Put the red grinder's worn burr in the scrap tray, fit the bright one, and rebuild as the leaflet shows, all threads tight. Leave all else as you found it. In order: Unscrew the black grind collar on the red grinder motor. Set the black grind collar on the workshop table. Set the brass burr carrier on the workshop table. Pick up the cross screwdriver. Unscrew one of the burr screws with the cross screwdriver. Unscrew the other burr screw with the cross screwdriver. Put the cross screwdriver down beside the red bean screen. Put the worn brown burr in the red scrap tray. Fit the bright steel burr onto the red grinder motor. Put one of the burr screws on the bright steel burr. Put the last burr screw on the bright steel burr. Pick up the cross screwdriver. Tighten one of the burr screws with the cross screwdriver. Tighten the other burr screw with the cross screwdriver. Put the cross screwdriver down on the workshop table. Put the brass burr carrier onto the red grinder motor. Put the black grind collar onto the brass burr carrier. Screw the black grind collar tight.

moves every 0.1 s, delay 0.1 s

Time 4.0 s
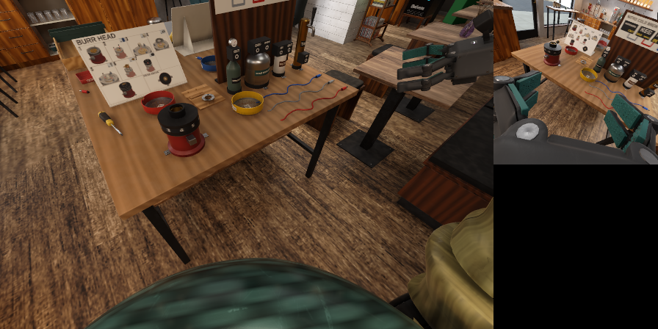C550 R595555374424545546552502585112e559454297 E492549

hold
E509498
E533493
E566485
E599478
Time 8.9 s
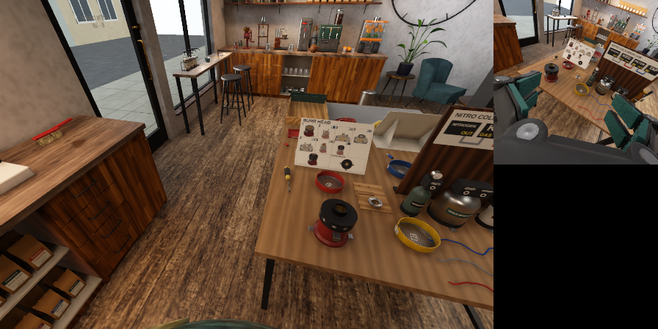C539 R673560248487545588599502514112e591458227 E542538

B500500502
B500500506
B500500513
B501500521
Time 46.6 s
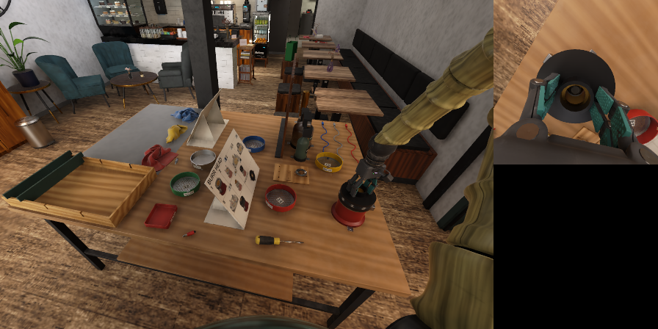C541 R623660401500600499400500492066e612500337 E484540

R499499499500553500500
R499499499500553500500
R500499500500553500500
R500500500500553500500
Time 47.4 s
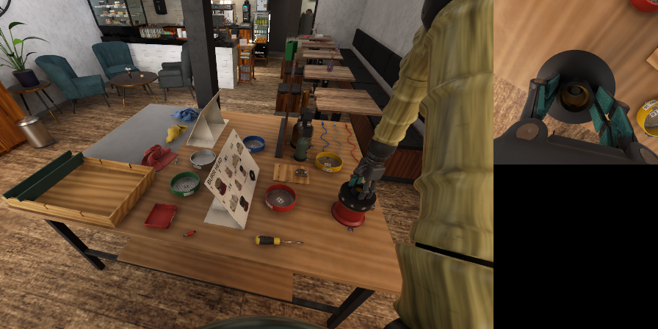C541 R623660401500600500497500600066e584500349 E484540

R499500500500552500500
R500500500500552500500
R500500499500553500500
R499499499500553500500
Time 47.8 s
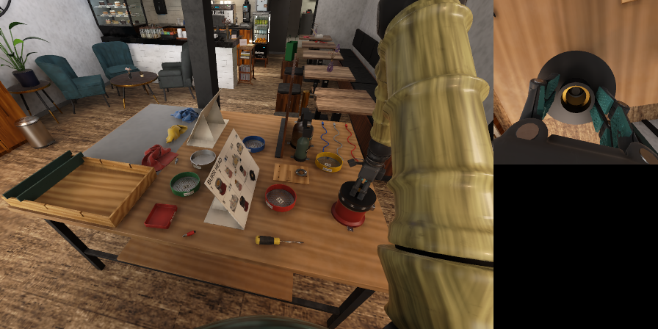C541 R623660401500600500570500572066e569503355 E484540

R499499500500553500500
R500500500500553500500
R500500499500541500500
R500500499500519500500
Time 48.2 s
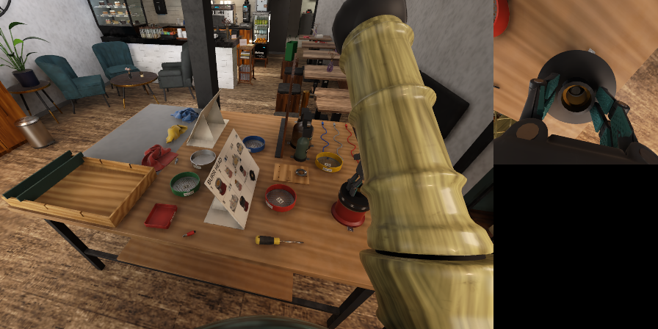C541 R623659401500600500600500499066e554511361 E484540

hold
hold
hold
R499500500499500499460
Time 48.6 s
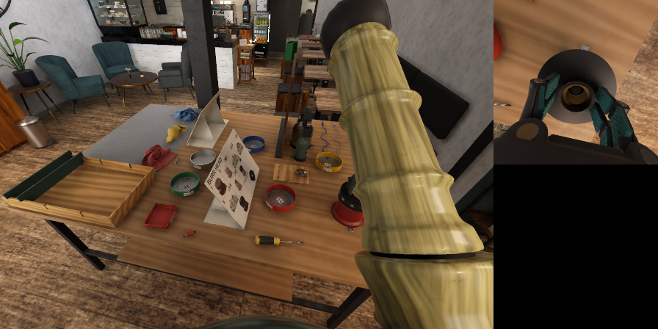C541 R623660401499600500598501482066e551512362 E484540

R499499500500500499460
R499499500500500500460
R499499500500500501490
R499499500500487501490
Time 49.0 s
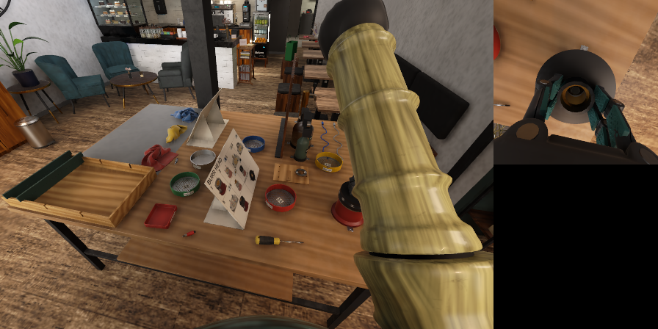C541 R623660401501600500598500482056e550513362 E484540

R499499500500466500490
R499499500500452501500
R499499500500447501500
R498499500500446501500
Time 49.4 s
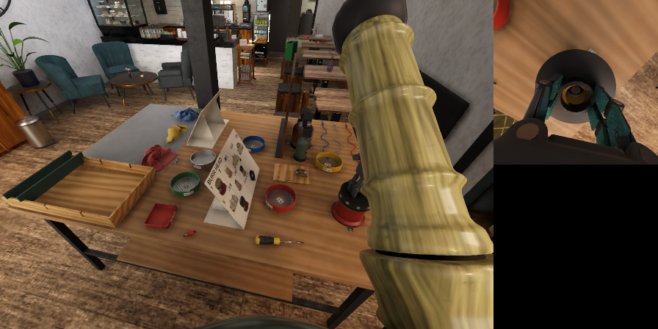C541 R623660401501600500597499524056e557509360 E484540

R498499500500446501500
R498498500500446501500
R498498500500446502500
R498498500500447502500
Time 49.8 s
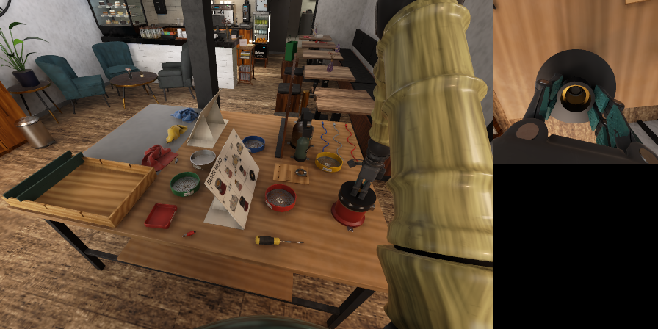C541 R623660401501600500558499582056e572502354 E484540

R498498500500447501500
R498498500500447501500
R498498500500447501500
R498498500500447500500
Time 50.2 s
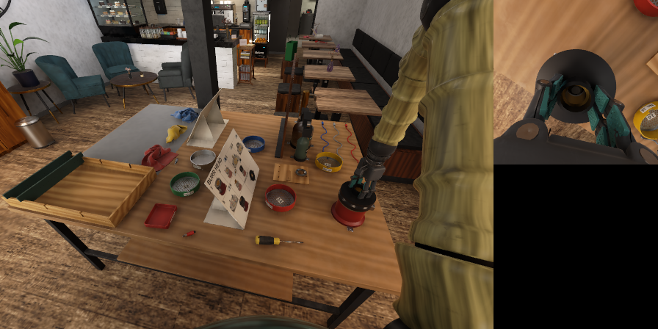C541 R623660400500600500471500596056e587499348 E484540

R498498499500446500500
R498498499500446501500
R498498499500446501500
R498498499500447501500e537503482
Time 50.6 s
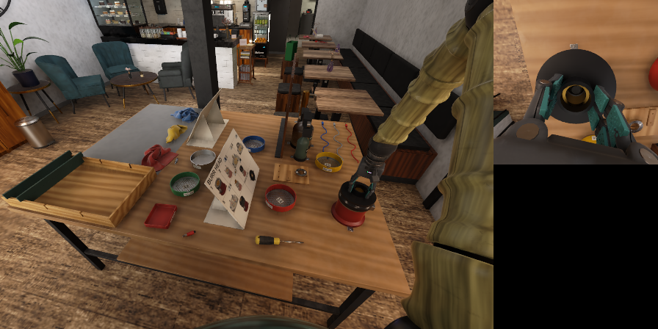C541 R623660400501600500411501546056e601498342 E484540

R498498499500447501500
R498497499500447500500
R499497499500447500500
R499497499500446500500
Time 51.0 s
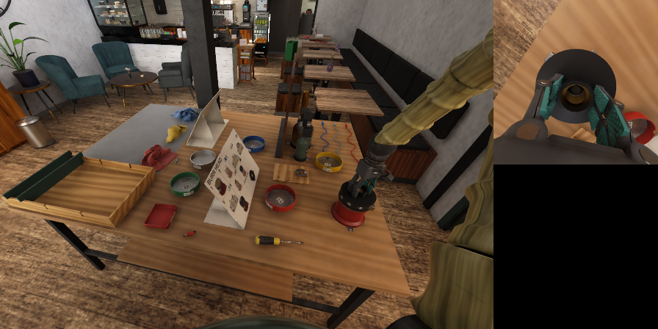C541 R622660400500600500405500467055e615500335 E484540

R499497499500446500500e539514479
R500497499500447500500
R500497499500448500500
R500497499500448500500
